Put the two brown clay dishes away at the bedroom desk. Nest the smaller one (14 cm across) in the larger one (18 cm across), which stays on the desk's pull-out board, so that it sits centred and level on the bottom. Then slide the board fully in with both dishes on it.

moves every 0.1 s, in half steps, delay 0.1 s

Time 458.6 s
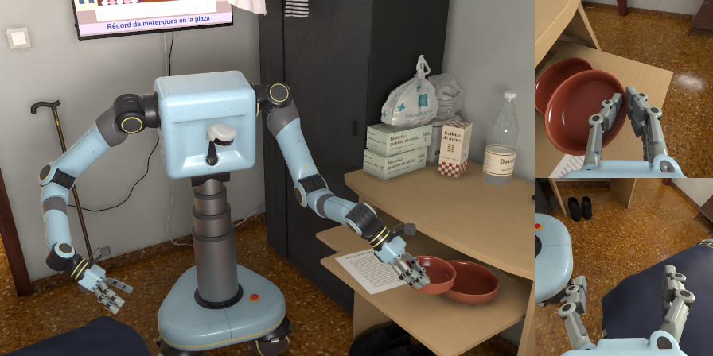C524 R390727549579559487504474404104e321659626 L600694520568564463443514419006e532672614

L575502531
L577504532
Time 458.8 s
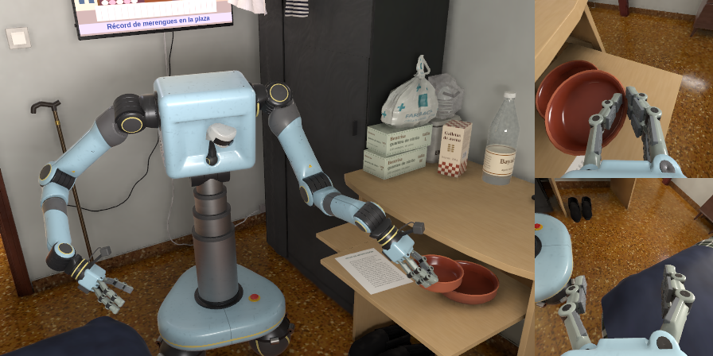C524 R390727549580559487504474404104e321659626 L607695522568564463443514419006e536672616

L577504532499500498500
L576502533
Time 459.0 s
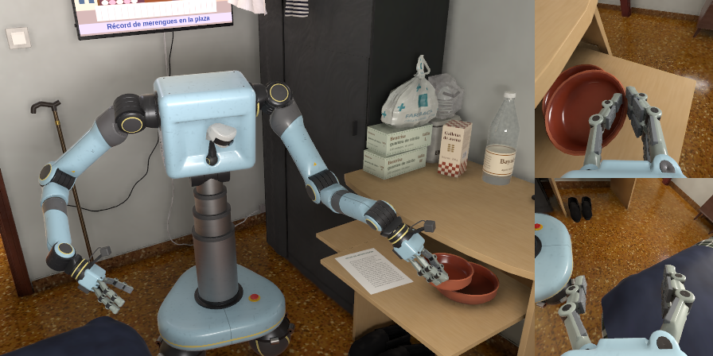C524 R390727549580559487504474404104e321659626 L615696526568564463443514419006e541671618

L569504529
L559508526
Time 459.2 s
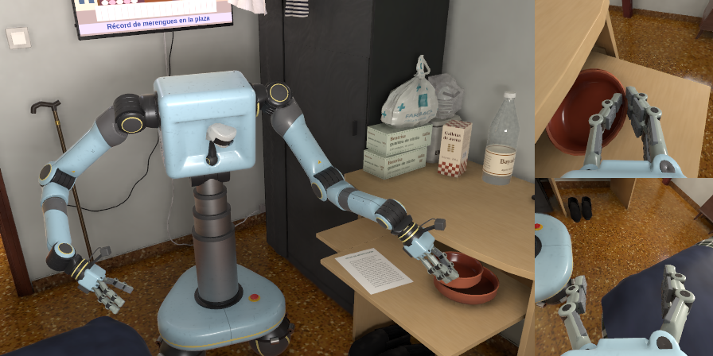C524 R390727549580559487504474404104e321659626 L622696529568563463443513419006e546669621

L541518519
L526526516
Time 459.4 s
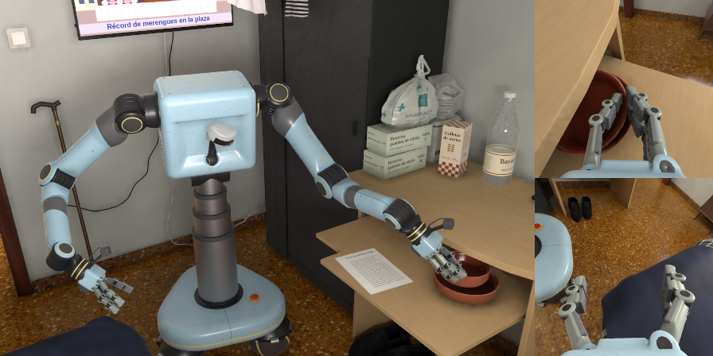C524 R390727549579559487504474404104e321659626 L628698531568563463443514419006e550668622

L514532509
L508530507
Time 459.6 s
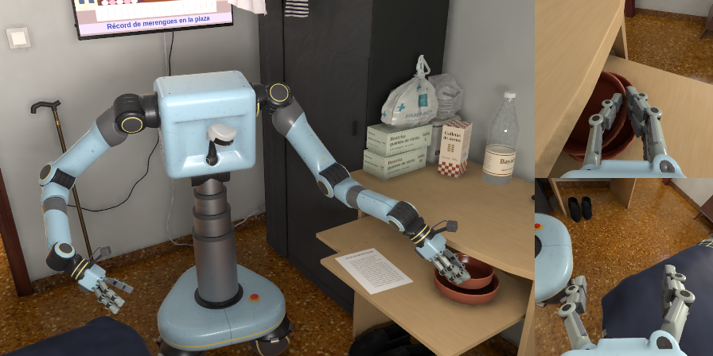C524 R390727549579559487504474404104e321659626 L630701532568563463443514419006e551667623

L504526503
L499522503
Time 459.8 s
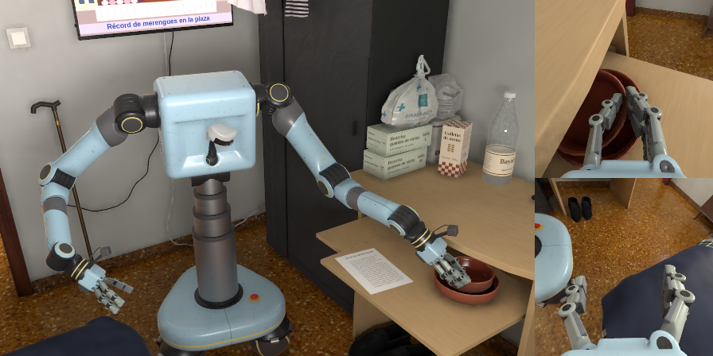C524 R390727549579559487504474404104e321659626 L631704533568563463443514419006e551667623

L498514501
L499510503500500500510
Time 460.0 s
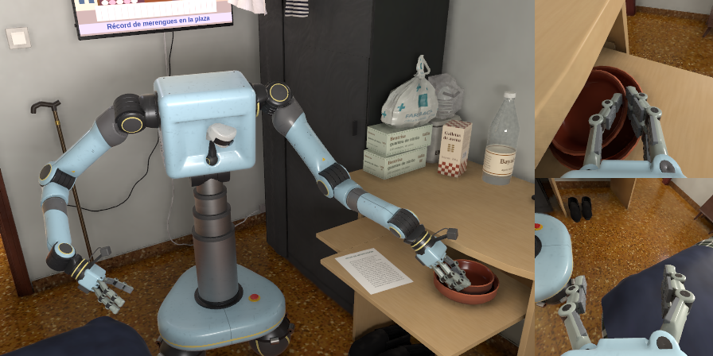C524 R390727549579559487504474404104e321659626 L631707533568563463443514419006e551667622

L501502502500500500507
hold
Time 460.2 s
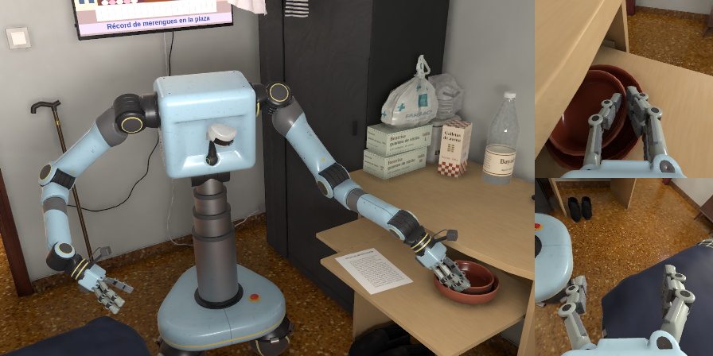C524 R390727549579559487504474404104e321659626 L632707533568563462443513419012e550667622

L498492501
L497482499
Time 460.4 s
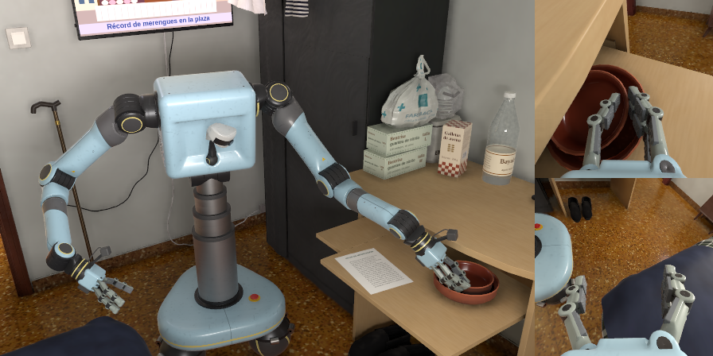C524 R390727549579559487504474404104e321659626 L632707533568563463443514419014e551667622

L498472496
L496472493500500500523
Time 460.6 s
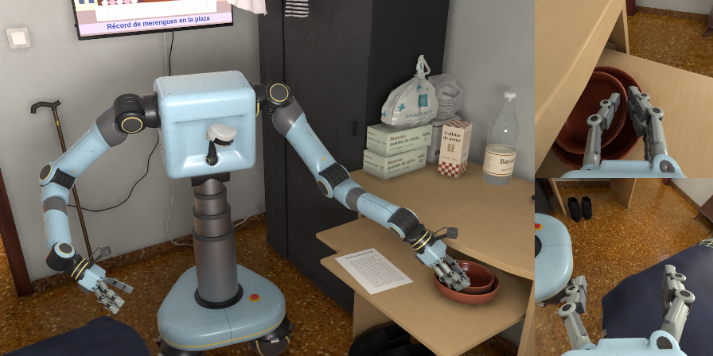C524 R390727549579559487504474404104e321659626 L631705533568563463443514419014e551667623

L491478487
L485488481500500500535
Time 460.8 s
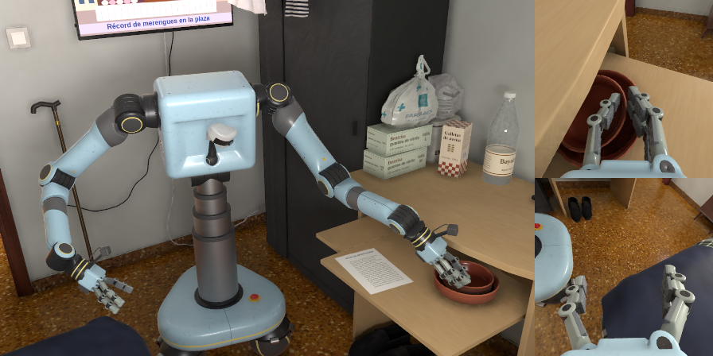C524 R390727549579559487504474404104e321659626 L631702532568563463443514419016e551667622

L486496482
L489500488
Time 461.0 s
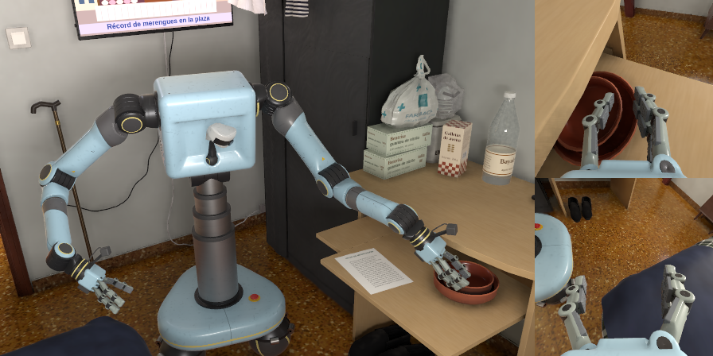C524 R390727549579559487504474404104e321659626 L629701530568563463443514419040e550666621

L495500494
hold
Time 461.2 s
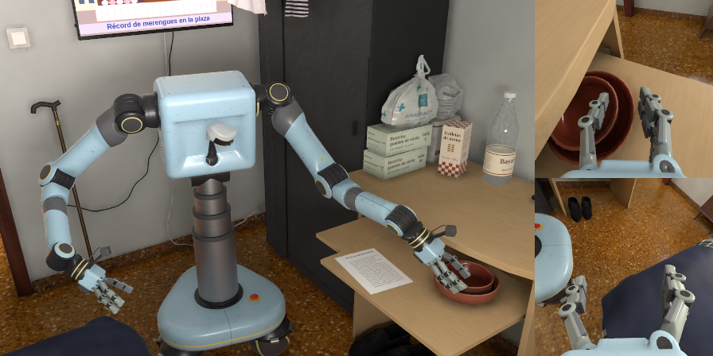C524 R390727549579559487504474404104e321659626 L628702529568563463443514419049e549666619

hold
hold
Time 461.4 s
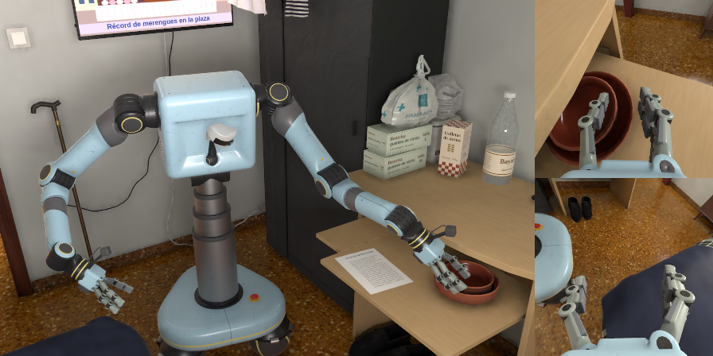C524 R390727549580559487504474404104e321659626 L628702528568563463443514419049e549666619

L501512502
L501524502
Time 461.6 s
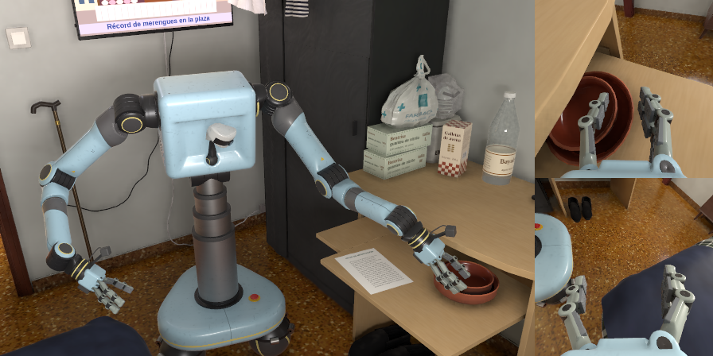C524 R390727549580559487504474404104e321659626 L628702528568563463443514419049e549666619

L501528502
L497522499
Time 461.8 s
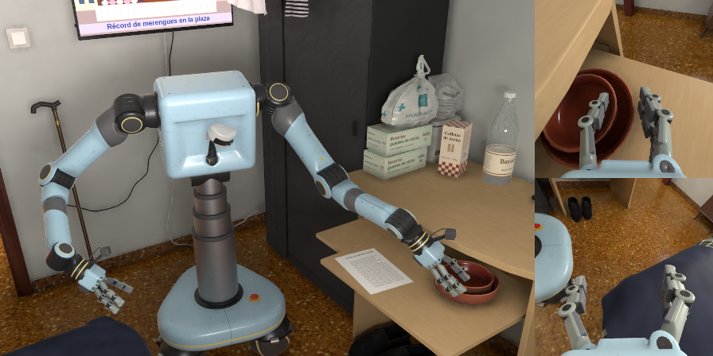C524 R390727549579559487504474404104e321659626 L629705529568563463443514419049e549666619

L493512495
L487504489
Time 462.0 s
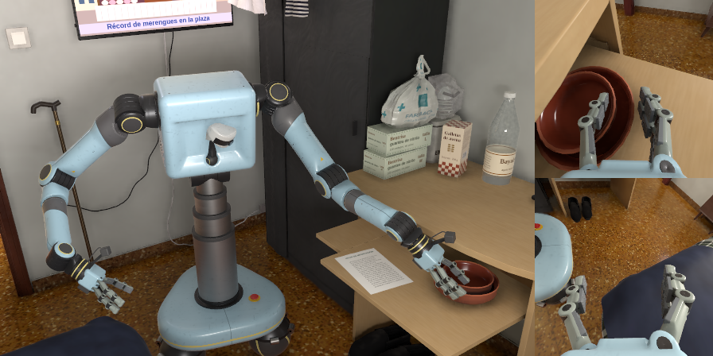C524 R390727549579559487504474404104e321659626 L628707529568563463443514419049e549666619

L489498488
L488498490
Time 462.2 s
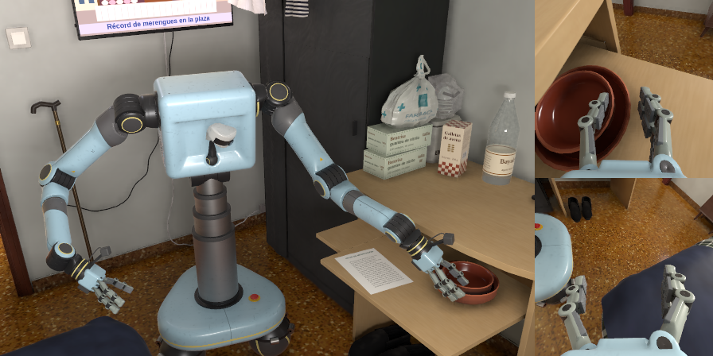C524 R390727549579559487504474404104e321659626 L627707527568563463443514419049e548666618

L492484493
L492468493500500500460
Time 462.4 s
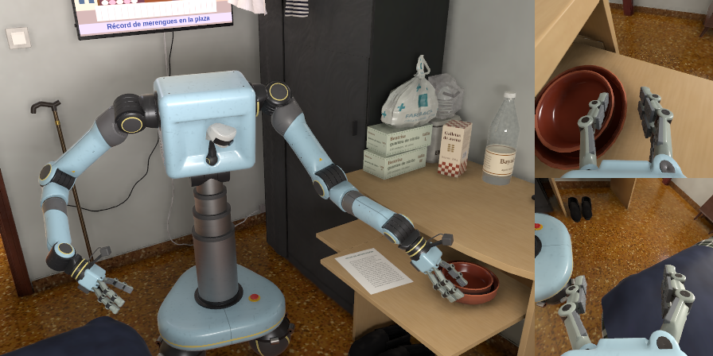C524 R390727549579559487504474404104e321659626 L626707526568563463443514419049e547666617

L478458491498498501460
L453462488497494504460
